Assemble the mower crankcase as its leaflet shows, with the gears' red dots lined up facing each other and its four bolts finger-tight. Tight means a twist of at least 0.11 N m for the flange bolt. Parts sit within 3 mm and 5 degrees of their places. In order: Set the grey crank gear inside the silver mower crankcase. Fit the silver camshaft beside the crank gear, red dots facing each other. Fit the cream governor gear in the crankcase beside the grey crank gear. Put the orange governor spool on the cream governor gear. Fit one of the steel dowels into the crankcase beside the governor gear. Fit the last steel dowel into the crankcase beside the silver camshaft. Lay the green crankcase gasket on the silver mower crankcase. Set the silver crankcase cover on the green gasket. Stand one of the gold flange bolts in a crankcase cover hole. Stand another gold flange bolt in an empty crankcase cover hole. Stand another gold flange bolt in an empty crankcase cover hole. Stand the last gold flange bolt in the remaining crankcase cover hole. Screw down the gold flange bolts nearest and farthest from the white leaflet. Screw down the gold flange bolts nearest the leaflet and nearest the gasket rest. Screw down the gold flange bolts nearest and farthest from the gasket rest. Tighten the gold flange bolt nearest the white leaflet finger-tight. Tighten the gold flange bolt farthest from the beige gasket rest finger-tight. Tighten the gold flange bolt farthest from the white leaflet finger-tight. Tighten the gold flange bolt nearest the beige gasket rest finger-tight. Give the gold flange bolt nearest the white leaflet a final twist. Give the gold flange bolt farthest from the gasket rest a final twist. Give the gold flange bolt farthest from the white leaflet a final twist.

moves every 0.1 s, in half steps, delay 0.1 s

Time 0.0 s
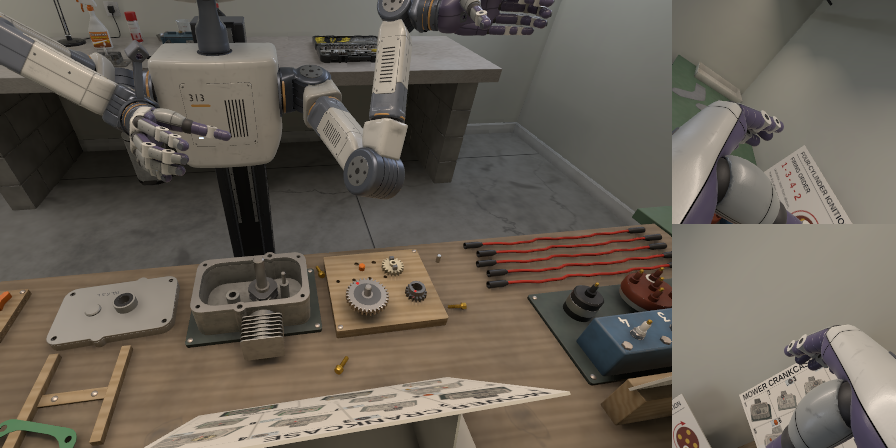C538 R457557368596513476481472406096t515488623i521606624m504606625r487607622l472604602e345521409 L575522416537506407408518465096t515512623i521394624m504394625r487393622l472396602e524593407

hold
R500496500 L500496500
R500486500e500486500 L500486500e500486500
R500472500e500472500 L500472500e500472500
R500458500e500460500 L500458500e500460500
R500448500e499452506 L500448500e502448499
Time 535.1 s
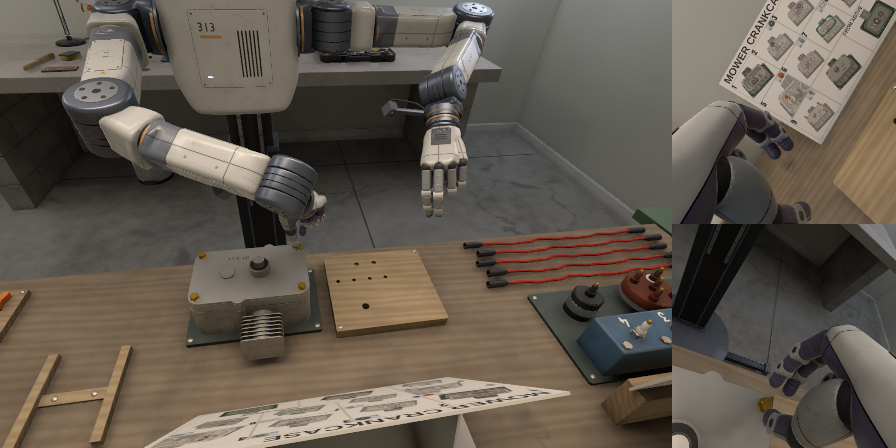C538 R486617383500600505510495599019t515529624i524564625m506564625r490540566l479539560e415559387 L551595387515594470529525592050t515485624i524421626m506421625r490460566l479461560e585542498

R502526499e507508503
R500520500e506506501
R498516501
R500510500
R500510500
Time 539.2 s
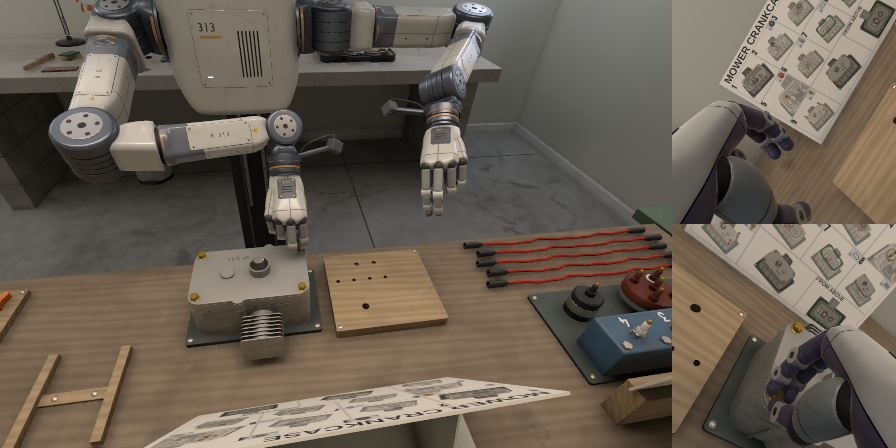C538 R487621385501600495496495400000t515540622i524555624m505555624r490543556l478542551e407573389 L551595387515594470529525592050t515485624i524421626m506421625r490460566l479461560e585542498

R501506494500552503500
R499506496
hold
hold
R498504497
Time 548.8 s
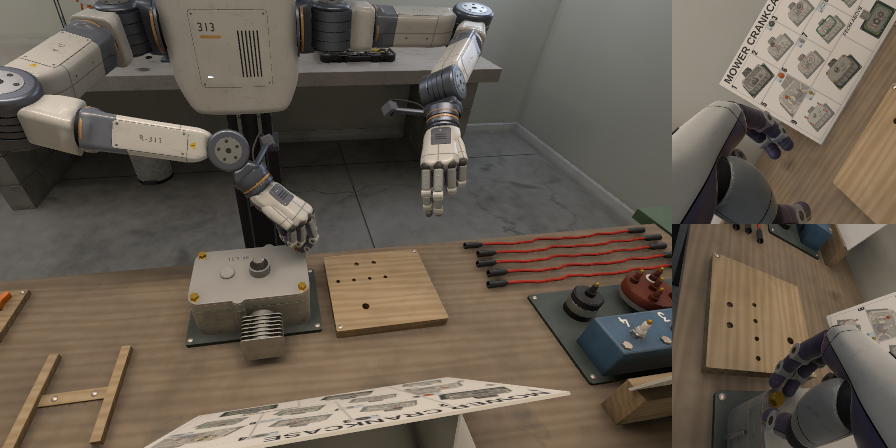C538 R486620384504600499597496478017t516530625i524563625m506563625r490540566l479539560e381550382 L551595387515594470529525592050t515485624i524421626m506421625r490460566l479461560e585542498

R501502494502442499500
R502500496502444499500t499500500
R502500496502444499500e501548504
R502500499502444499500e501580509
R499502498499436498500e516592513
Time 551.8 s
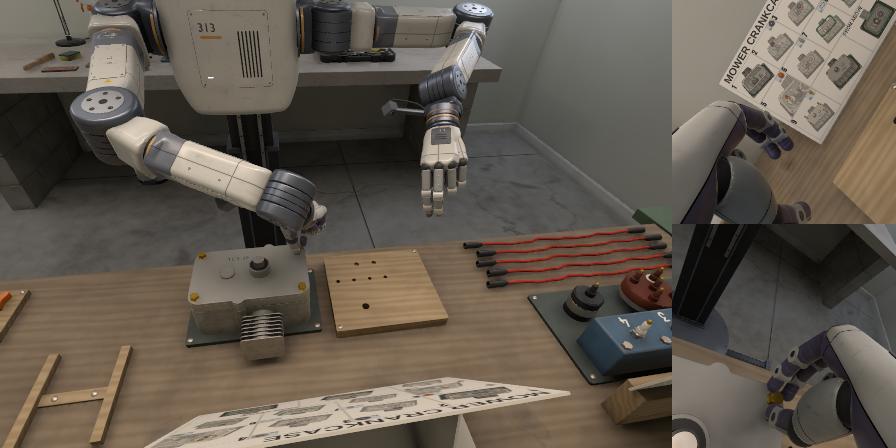C538 R486620383501600505511495599009t515535624i524558626m506558626r490540566l478539560e415562388 L551595387515594470529525592050t515485624i524421626m506421625r490460566l479461560e585542498

R498512501500508500500r500500497
R498510501500510500500r500500497l501501497
R498510501501518502500t500504499i499497499r500500497l501500498
R498510501501530502500r500500497l500500498
R500510503500556500500m500498499r500500497l500500498e430508488
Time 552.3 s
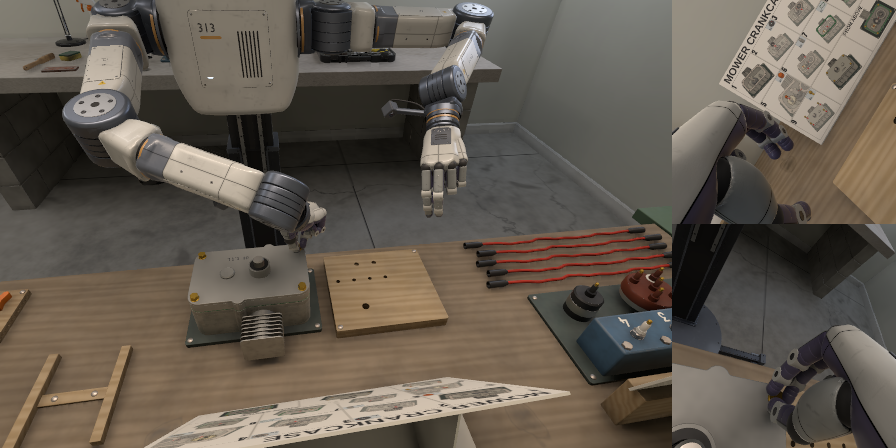C538 R486621383501600505525495597000t515540623i524555625m506555624r490540561l479539556e410563387 L551595387515594470529525592050t515485624i524421626m506421625r490460566l479461560e585542498

R498510504500582500500r500500497l500501498e402510486
R496510505500596500500r500501497l501501498e390510489
R498510504500600500500l501501498e398502494
R499510506500596500500l500501498e412488496
R501510504500590500500i499498499m501500500r500501499e433472495
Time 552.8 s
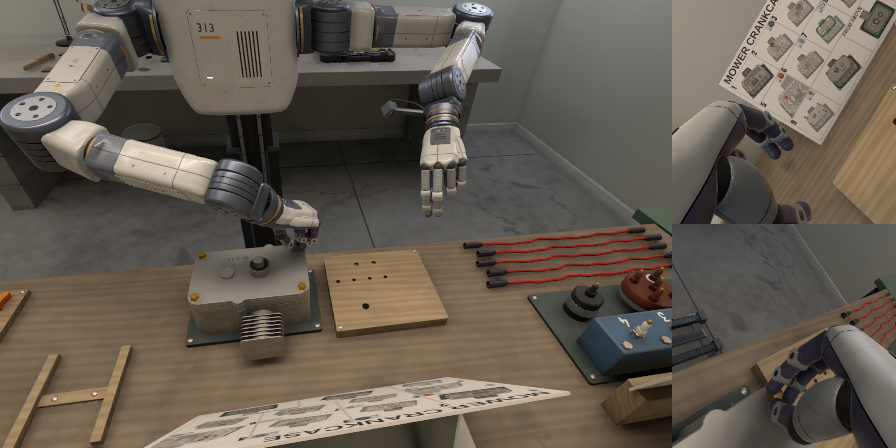C538 R485621383504600502586496551000t514541622i524555625m505553623r490541557l478541552e387562384 L551595387515594470529525592050t515485624i524421626m506421625r490460566l479461560e585542498

R502510506500580500500t501502500
R503510505500572500500t501501500r499502500e473472497
R505510504502568499500e478490501
R505510504502570499500i499501500m501501500r499500501l501500501e491514504
R507510503500572500500t500499500r500499502l501499502e497532507
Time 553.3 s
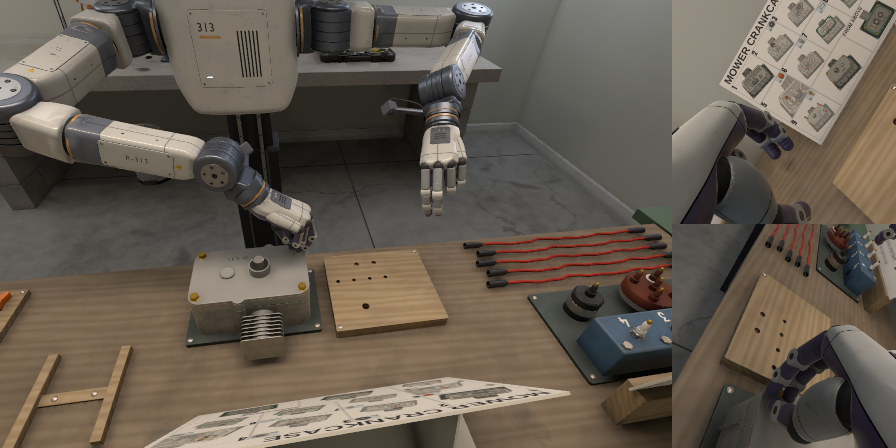C538 R485621384504600500599496490000t515541622i523552624m506555624r490543557l477541552e379557383 L551595387515594470529525592050t515485624i524421626m506421625r490460566l479461560e585542498

R507510500499576498500e507548510
R506510498499584498500t500503500i500502501m500498499e524558513
R508508497499594498500i500500501m500496499r500501499l501501499e544562513
R506510498499600498500t501504499r500501498l501501498e565560516
R504510499499602498500e583554517
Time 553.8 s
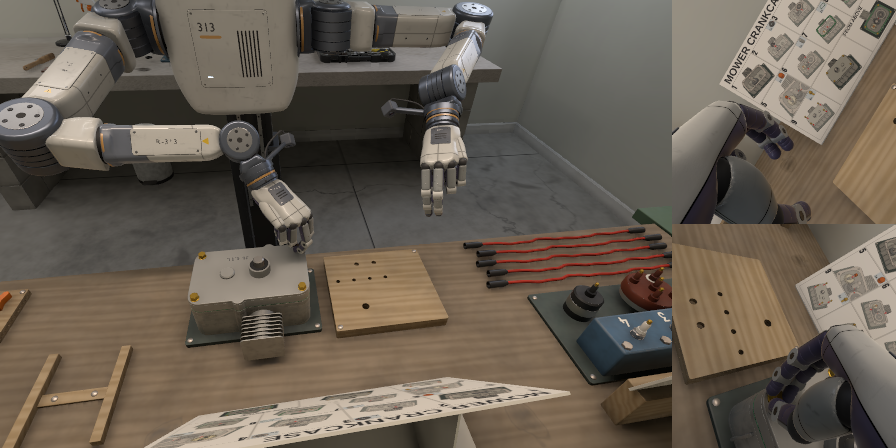C538 R486621384504600497566495425000t514540623i524554625m506554624r490542558l478541553e386570386 L551595387515594470529525592050t515485624i524421626m506421625r490460566l479461560e585542498

R506510498500602500500t501502499e594548522
R508510497498602501500t501500500i499498499m500501500l501500500e603546528
R507510493498604501500t500499501i499499499m501502501r500500502l501499502e603542535
R504510492500598500500t500500501r500499502e596518528
R503508493500568500500t500504499e565500516
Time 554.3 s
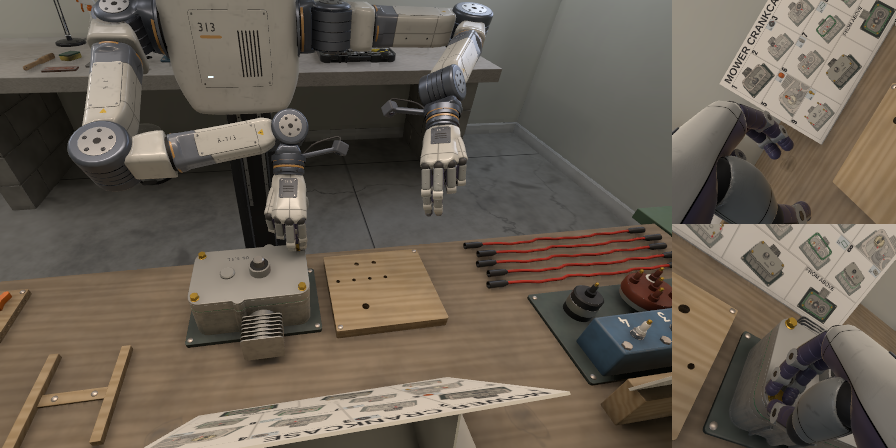C538 R487621385500600495486495401000t515538623i524554625m506553624r490542559l478540553e409579392 L551595387515594470529525592050t515485624i524421626m506421625r490460566l479461560e585542498

Rt500503499m500501500
Rt500501500i499499500
Ri499500500m500501500r499500501
Rt500504499i499498500m500499500
hold
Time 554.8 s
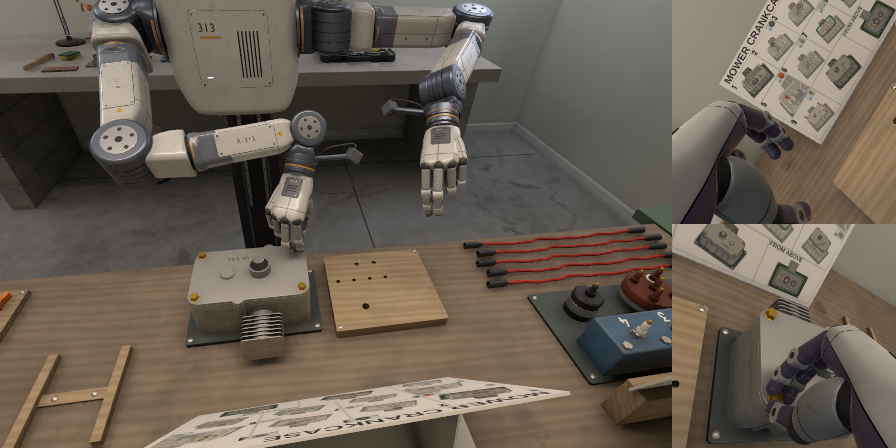C538 R486621385499600495474495404001t516538624i524555625m506554624r490541560l478540554e413578393 L551595387515594470529525592050t515485624i524421626m506421625r490460566l479461560e585542498

R500504497t500501500i499500500m501501501r500500501l501500502e500492497
R499502496t499496501i500505500m501506501r500499504l501499504e503484493
R499498496t499493501i500507500m501509501r500499505l501499505e501480492
R499496496t499494500i500506500e501482492
R500496497500494500500r500500502e497484492
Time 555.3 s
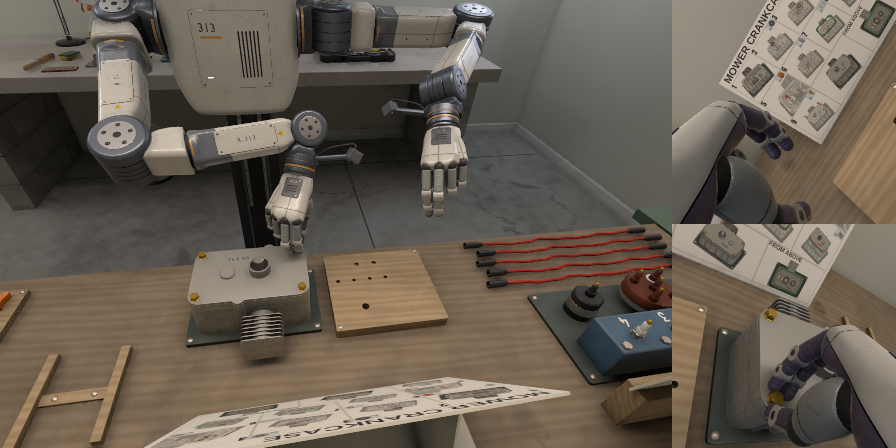C538 R486620384499600495473495404014t515533624i524561625m506561625r490540565l479539559e413575392 L551595387515594470529525592050t515485624i524421626m506421625r490460566l479461560e585542498

R500498500500480500500
R500498500500448500500
R498500501500416500500
R497500500500400500500
R494500499502396499500
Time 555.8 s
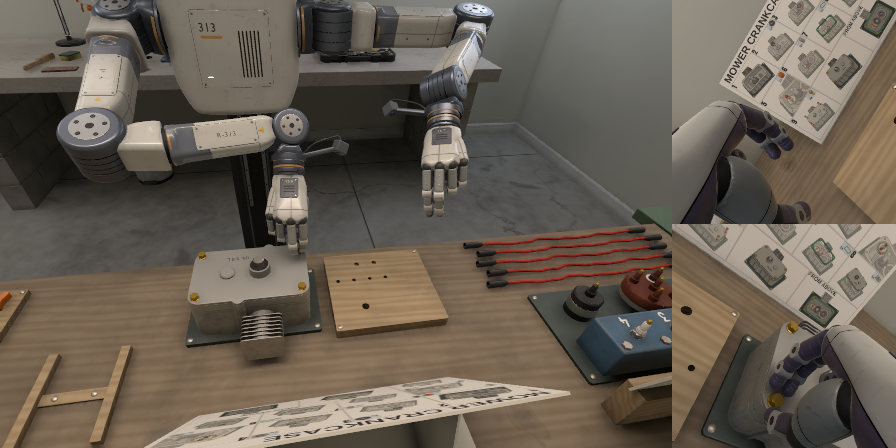C538 R486620384501600495524495403016t515531624i524563625m507563625r490540566l479539559e400569387 L551595387515594470529525592050t515485624i524421626m506421625r490460566l479461560e585542498

R496498498502396499500
R497498500502394499500e408456487
R500500500500396497500
R499500498502398499500e451436490
R498500497502412499500
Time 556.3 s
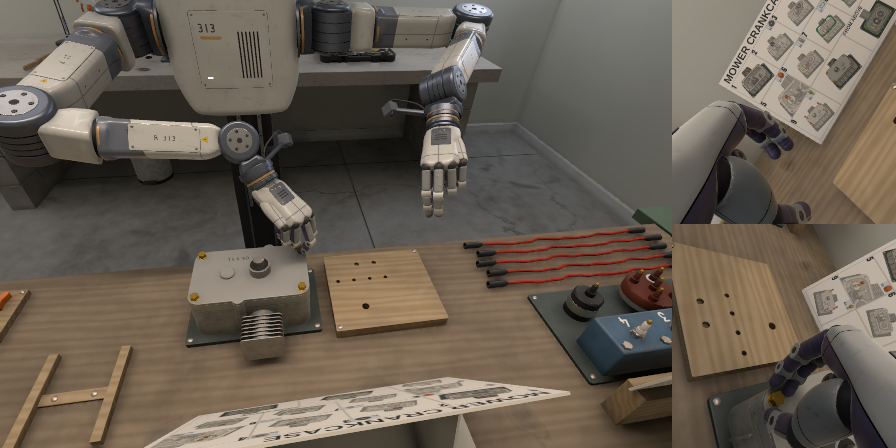C538 R486620385503600498591496458016t515531624i524563625m507563625r490540566l479539559e381558383 L551595387515594470529525592050t515485624i524421626m506421625r490460566l479461560e585542498

R499500496500428497500
R500500497500438497500
R501500494502440499500
R501500494502442499500e508522501
R502500496502440499500e509568509
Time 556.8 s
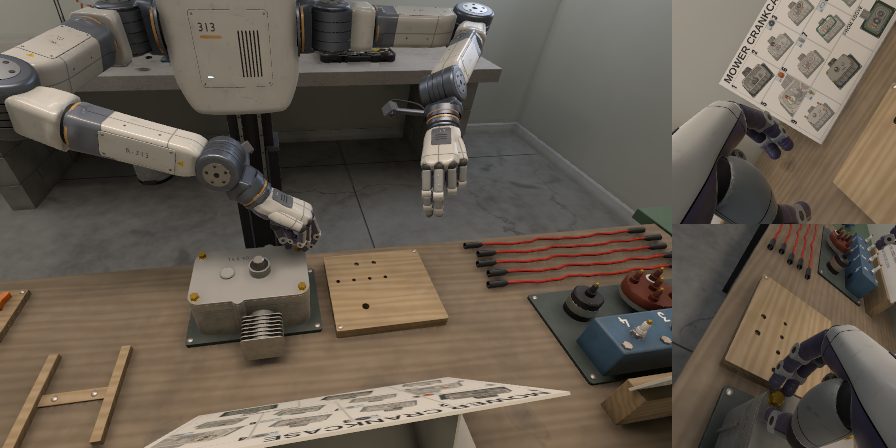C538 R486620383504600500599496514017t515531624i524563625m507563625r490540566l479539559e382550382 L551595387515594470529525592050t515485624i524421626m506421625r490460566l479461560e585542498

R502500499502432499500e520592515
R502500499500416500500
R502500499500402500500
R503500498500396500500
R504500499500396500500
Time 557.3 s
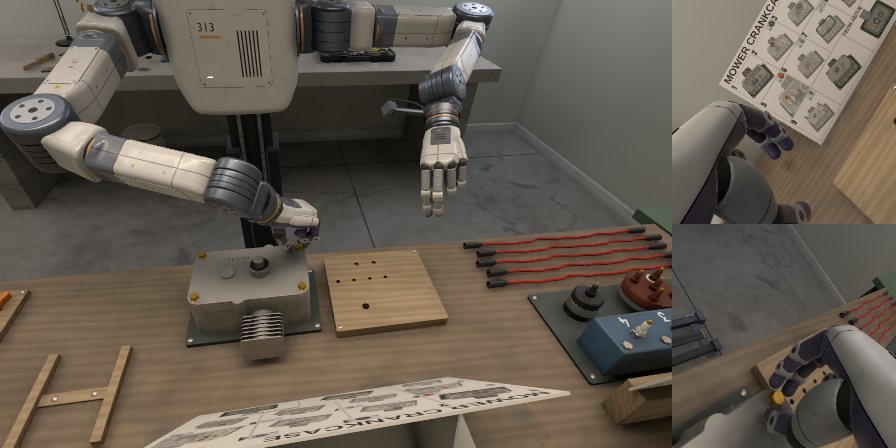C538 R486620383503600504564495577017t515531624i524563625m507563625r490540566l479539559e395565385 L551595387515594470529525592050t515485624i524421626m506421625r490460566l479461560e585542498

R503500500500394500500
R502500499498410501500
R502502499498448501500
R500504497
R498508497e504494499
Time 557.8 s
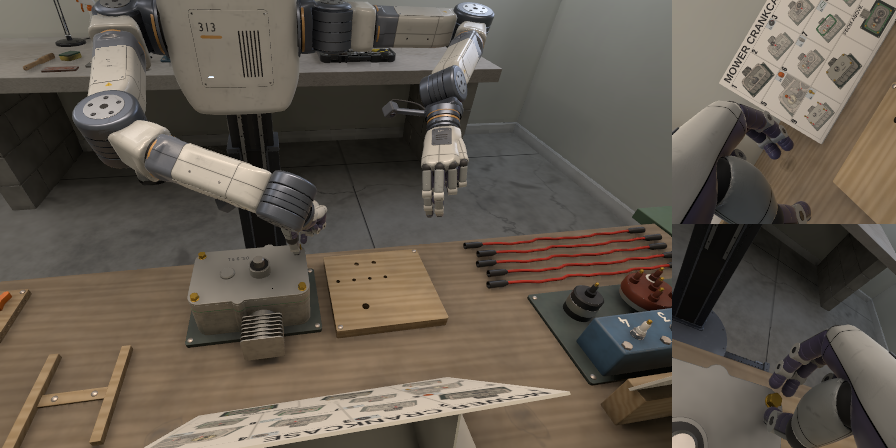C538 R487620384501600506510494599017t515531624i524563625m507563625r490540566l479539559e415563388 L552595387515594470529525592050t515485624i524421626m506421625r490460566l479461560e585542498

R498512497498500501500
R499512498
hold
hold
Rt500500501
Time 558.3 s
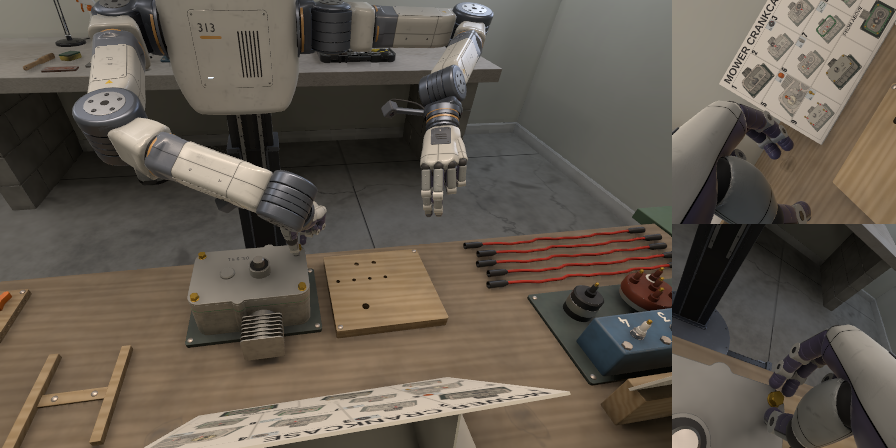C538 R486620383501600505510495599017t515531624i524563625m507563625r490540566l479539559e415562388 L551595387515594470529525592050t515485624i524421626m506421625r490460566l479461560e585542498

hold
hold
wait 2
Rt500505500i500496500m500494500
R498514501501502502500
Rt500505500i500495500
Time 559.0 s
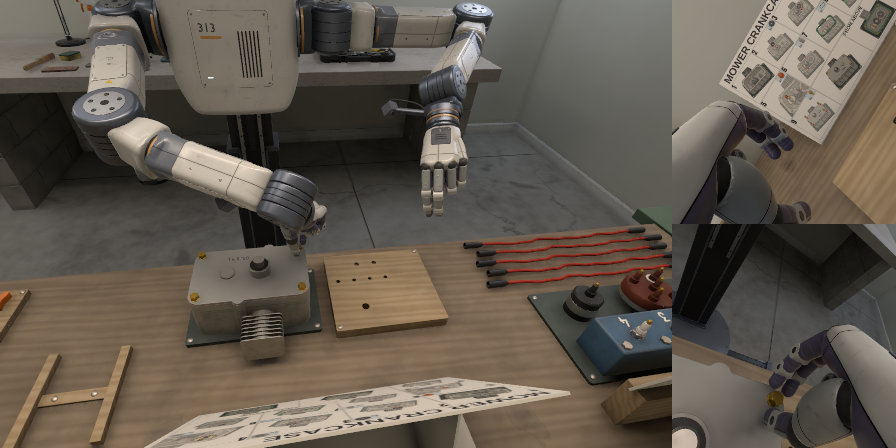C538 R486620383501600505510495599015t515532625i524562625m507562626r490540566l479539559e415562388 L551595387515594470529525592050t515485624i524421626m506421625r490460566l479461560e585542498

R498514501501504502500t501505499i500498500m500498499
Rt501509498i499496499m500495498r500500497l500500498
R497514500502506499500t501509497i499496498l501500497
R497512500502508499500r500500497
R497512502500510500500i499497499r500500497l501501498
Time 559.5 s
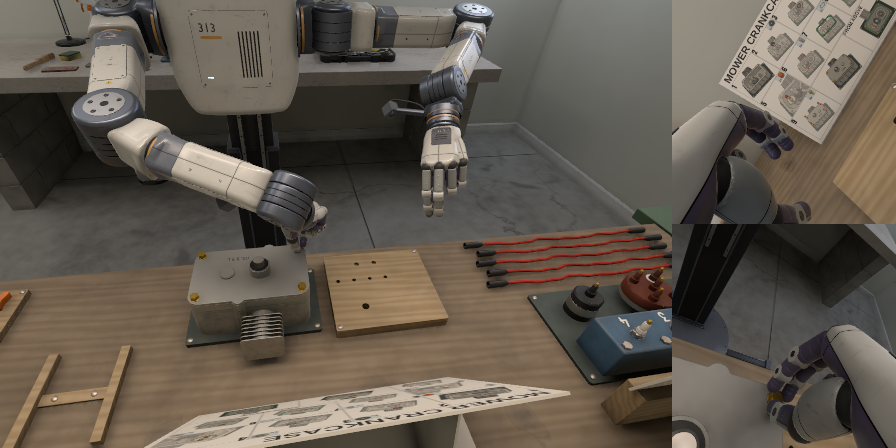C538 R487621383501600505513495599001t516540623i524557625m506555625r490540563l479539557e414563387 L551595387515594470529525592050t515485624i524421626m506421625r490460566l479461560e585542498

R498512504501518502500t500504499r500500497l501501498
R498510504501530502500m500499499r500500497l500500498
R498512504501556502500r500500497l500500498
R496512505500582500500l500500498e405516486
R496512505500598500500r500501498l500501498e387508489
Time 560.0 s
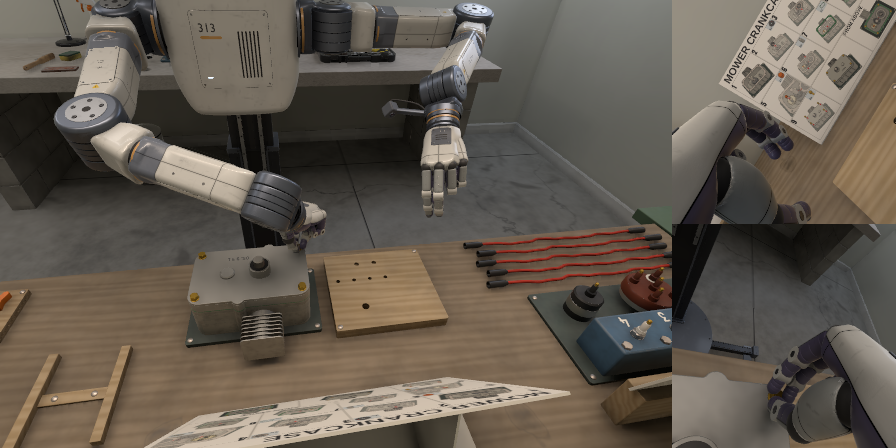C538 R486621383502600505542495591000t516541623i524557625m506554624r490540559l478540554e401565385 L551595387515594470529525592050t515485624i524421626m506421625r490460566l479461560e585542498

R497512507500600500500r500501498l500501498e393500494
R499512506500596500500l500501498e410492497
R502512506500592500500r499501499e430480498
R502512506502586499500e449472497
R503512508502578499500r499501499e466482500
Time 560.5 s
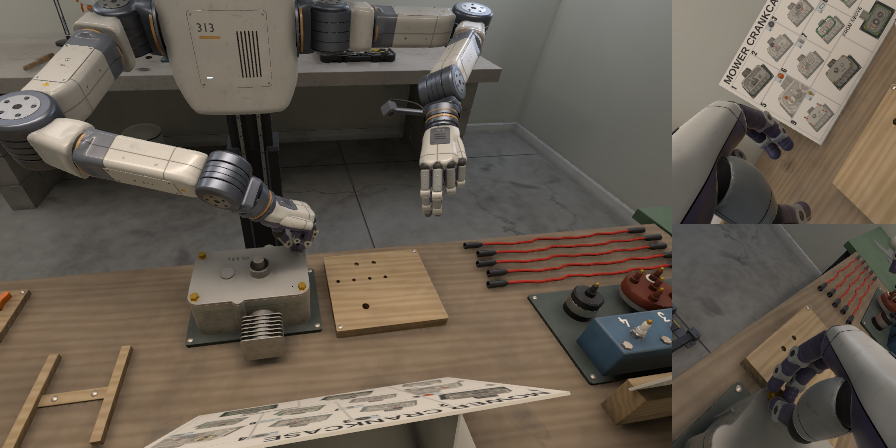C538 R485621383504600501592496538000t515541622i524558625m506553624r490541557l477541552e383562384 L551595387515594470529525592050t515485624i524421626m506421625r490460566l479461560e585542498

R502512506502572499500r500501499e480500502
R505512507500572500500r500502499e490524507
R503512505500576500500e500542510
R505512504500582500500e515556514
R507512503500590500500e533562516
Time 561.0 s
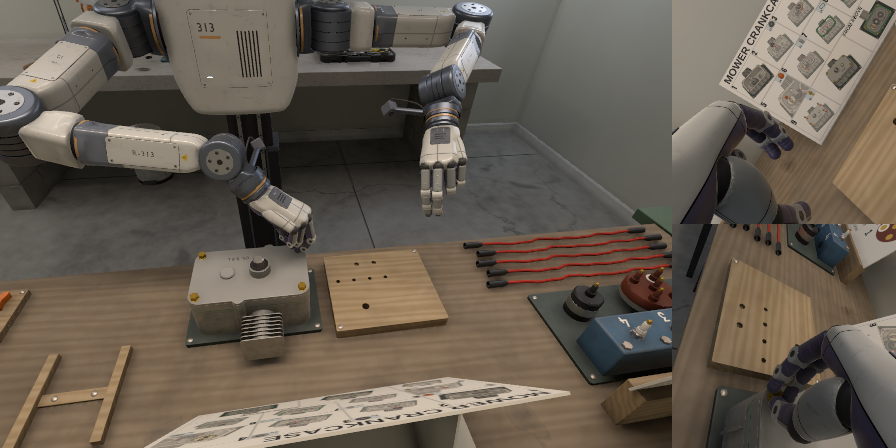C538 R485621384504600499596495473000t515542622i524557625m506554624r490543556l477541551e378563385 L551595387515594470529525592050t515485624i524421626m506421625r490460566l479461560e585542498

R508512501500598500500e556562517
R508512501500602500500e576558518
R507512500500600500500e587550520
R508512497500602500500e598546524
R508510497498602501500e601542532
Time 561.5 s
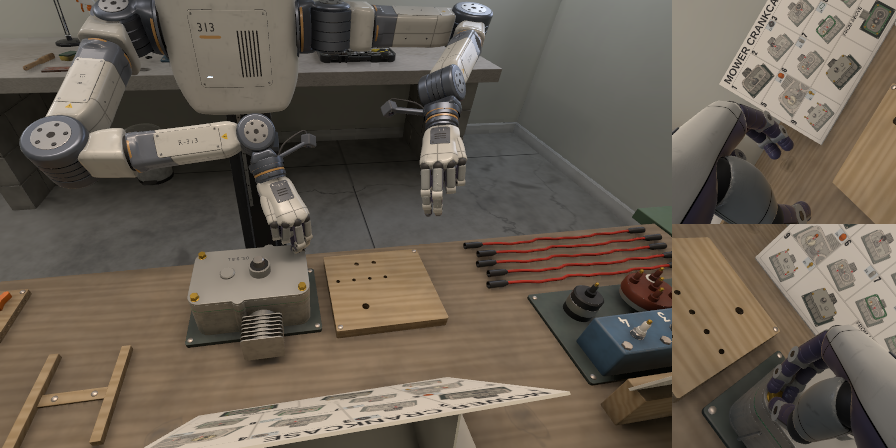C538 R486621385502600496539495408000t515541622i524556625m506554624r490543556l477541551e396578390 L551595387515594470529525592050t515485624i524421626m506421625r490460566l479461560e585542498

R507510495498602501500e603532535
R504510495498588501500e586508525
R501510494498552501500e550496512
hold
hold
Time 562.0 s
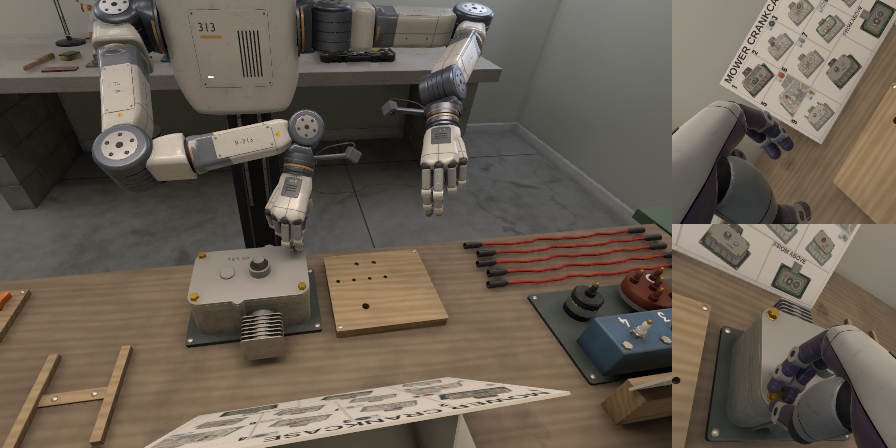C538 R486621385499600495474495404000t514540623i523557625m506553624r490543556l477541551e413581395 L551595387515594470529525592050t515485624i524421626m506421625r490460566l479461560e585542498

hold
R501506494t502504499m500502500r500500501
R503502493t501501500i500499500m500503501r500499503l501499502e500488493
R503498493t501497501i500502500m500504501r500498504l501499504e502480489
R502496496t501493500i500506500m500507501r500498505l501499504e502478489
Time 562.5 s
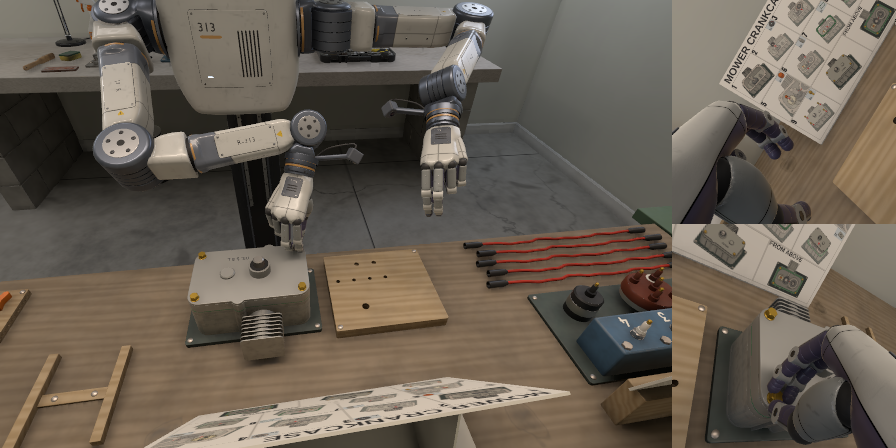C538 R486621384498600495474494404004t514538624i524557625m506556624r490542559l478540553e413579393 L551595387515594470529525592050t515485624i524421626m506421625r490460566l479461560e585542498

R502496499500496500500t501494500i500505500l501499503e496484491
R500496500500484500500m500504500r500499503l500499502
R498500501500450500500m501502501r500500503l500499503
R497500500502418499500m501502501r500500503e422468469
R496500498502400499500t500499501r500500502l501500502
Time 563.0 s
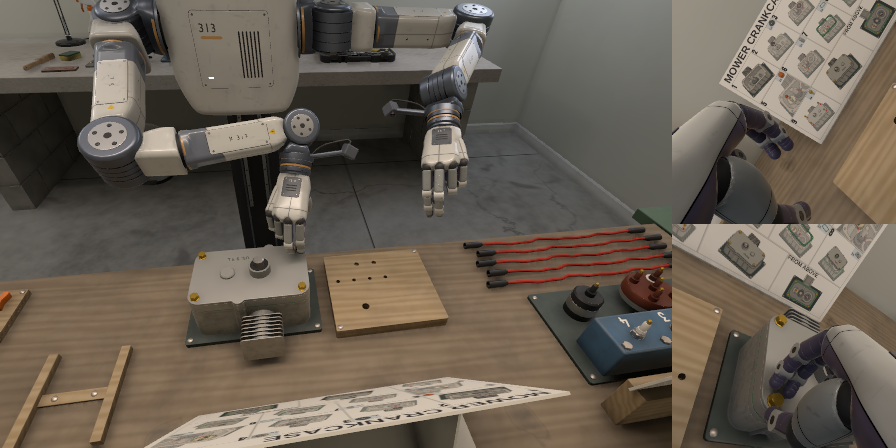C538 R487620384500600495504495400015t515532624i524562625m506562625r490541564l478539558e405574389 L552595387515594470529525592050t515485624i524421626m506421625r490460566l479461560e585542498

R494500499502396499500r500500502
R497500500499394498500l501500501
R498498501499394498500l500500501
R498498501502396499500
R499500498502398499500
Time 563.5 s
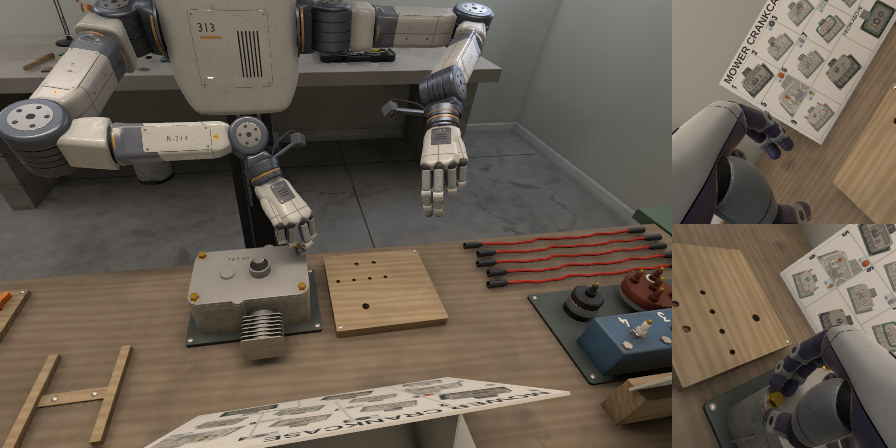C538 R486620385503600497581496442017t515530625i524562625m507563625r490540566l478539560e383564385 L551595387515594470529525592050t515485624i524421626m506421625r490460566l479461560e585542498

R498500494502410499500
R499500496500424497500e490442490
R499500496502432499500
R501500494502436499500
R502500496502436499500e511522502
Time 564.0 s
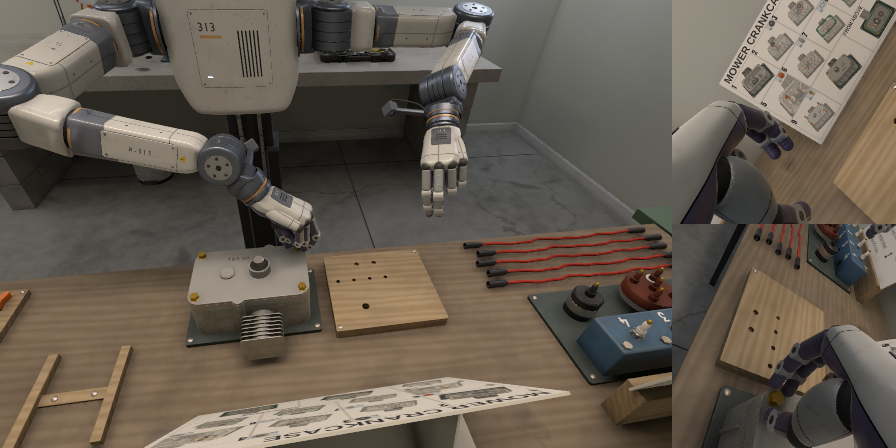C538 R486620384504600500600496505016t515531625i524562625m507563626r490541566l478539560e381552382 L551595387515594470529525592050t515485624i524421626m506421625r490460566l479461560e585542498

R503500498500436497500e514564510
R500502500502426499500
R500502497502412499500
R503500498500404500500
R504500499500398500500
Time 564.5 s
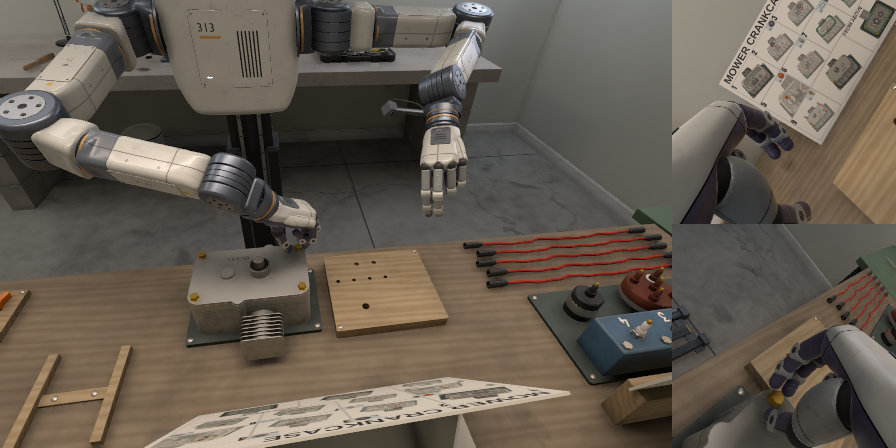C538 R486620383504600504574495567016t515531625i524562625m507563626r490541566l478539560e391564384 L551595387515594470529525592050t515485624i524421626m506421625r490460566l479461560e585542498

R503500498500394500500
R502502499500396500500
R502502499498418501500
R502502499498456501500
R499506498e517490503
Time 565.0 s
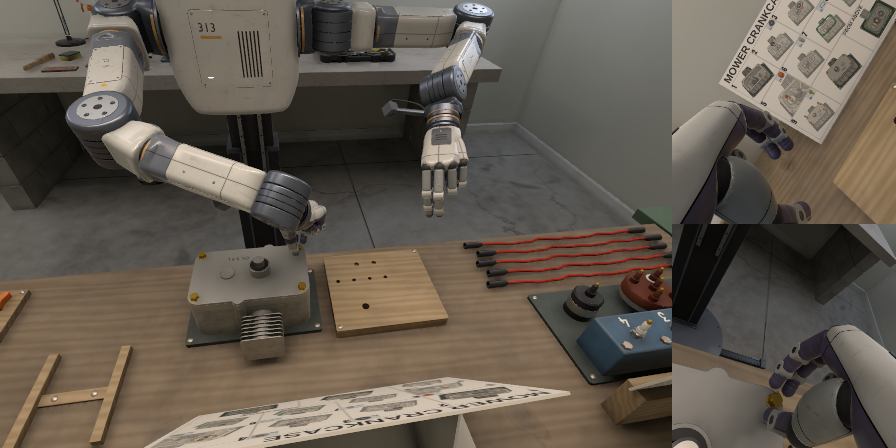C538 R487620384501600506510494599016t515531625i524562625m507563626r490541566l478539560e415563388 L551595387515594470529525592050t515485624i524421626m506421625r490460566l479461560e585542498

R499512498
R499514498
R500514500
hold
hold
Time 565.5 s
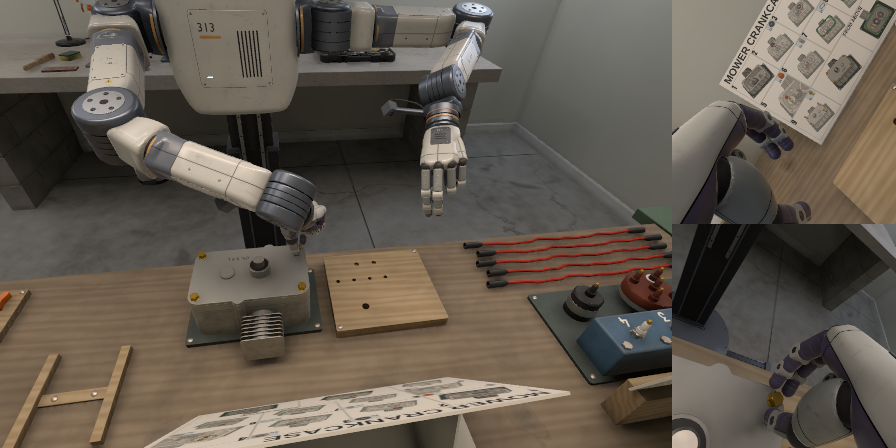C538 R486620383501600505510495599017t515531624i524562625m507563626r490541566l478539560e415562388 L551595387515594470529525592050t515485624i524421626m506421625r490460566l479461560e585542498

hold
R497514500501500502500
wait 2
R501516502498502501500t500505500i500497501m500495500
hold
R498516501498502501500i500496500
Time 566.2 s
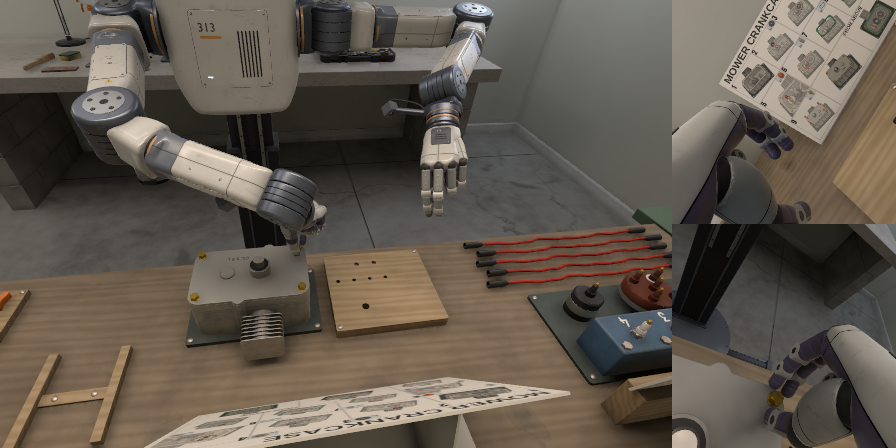C538 R486620383501600504510496599013t515533625i524561626m507561626r490541566l478539560e415562388 L551595387515594470529525592050t515485624i524421626m506421625r490460566l479461560e585542498

R498516501t501504499m500497499
R498516501501504502500t501508498i499496499m499495498r500500497l501500498
R498514501501506502500t501508498i499496499
R497514500500508500500r500500497l501501497
R497514500500510500500t501506498i500497499r500500497
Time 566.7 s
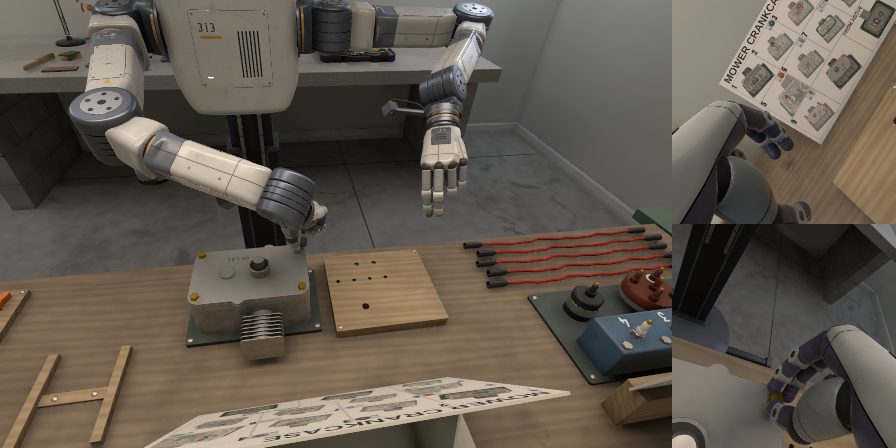C538 R487621383501600503514497599002t515539623i523557625m505555625r490541563l479539558e414562387 L551595387515594470529525592050t515485624i524421626m506421625r490460566l479461560e585542498

R497514502501518502500m501498499l501500497
R498514504501528502500r500500497l500500498
R498514504500544500500r499500497l500500498
R496514505500560500500l500501498e429514489
R496514505500570500500r500501497l501501498e422510489
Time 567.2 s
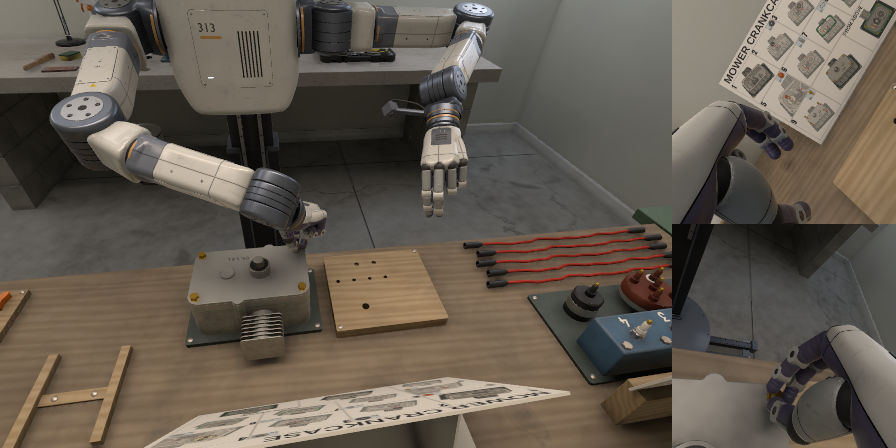C538 R486621383502600503537497593000t516541622i524556625m506553624r490540559l478540555e408564386 L551595387515594470529525592050t515485624i524421626m506421625r490460566l479461560e585542498

R496514505501570502500l501501498
R499514506501570502500r500501498l500501498
R499514506500570500500r499501499
R499512506500572500500r499501499e437490498
R499512506500570500500e449480497
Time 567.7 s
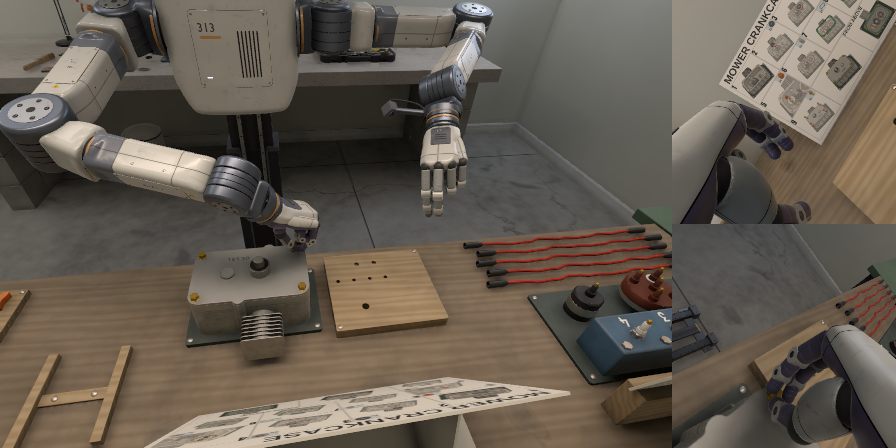C538 R486621383503600501587497549000t515541622i524556625m506554624r490542557l477541552e386563384 L551595387515594470529525592050t515485624i524421626m506421625r490460566l479461560e585542498

R502512506500570500500r500501499l501500499e461472496
R503514505500572500500
R503514505500572500500
R506512505500570500500
R506512505502570499500
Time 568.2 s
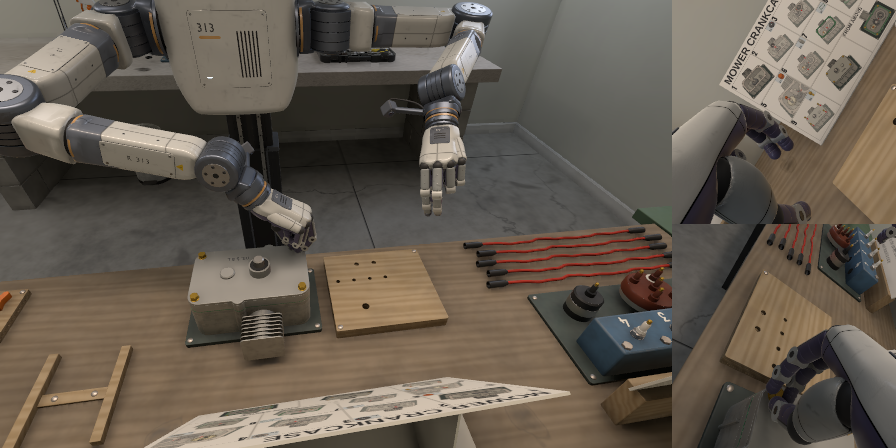C538 R485621384503600499600497491000t515542622i524556625m506552623r490543556l478541551e379557383 L551595387515594470529525592050t515485624i524421626m506421625r490460566l479461560e585542498

R507512503502570499500
R508512501500572500500
R508512501500570500500
R509512499500572500500
R508512497500572500500
